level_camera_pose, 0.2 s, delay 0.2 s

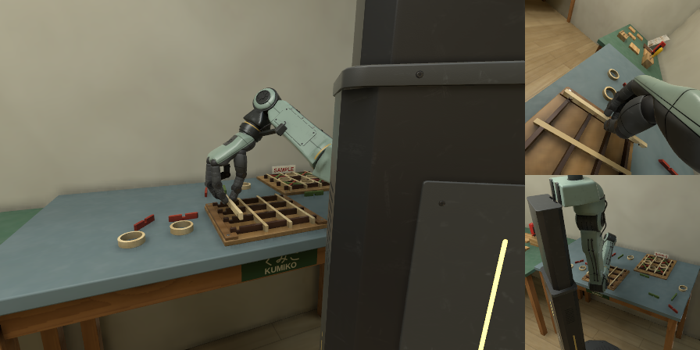R -89 204 657, 0 100 1, -92 0 -38, 4, tips 20 44 149, 31 67 150, 9 67 150, -13 49 71. Base. Camera 278, 0 22 98, 100 0 0
R478551414500600501408500462004t500500500i500500500m500500500r500500500 B500500500

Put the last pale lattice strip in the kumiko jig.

R477555412499600500408499462000t501507498i499497499m500496499
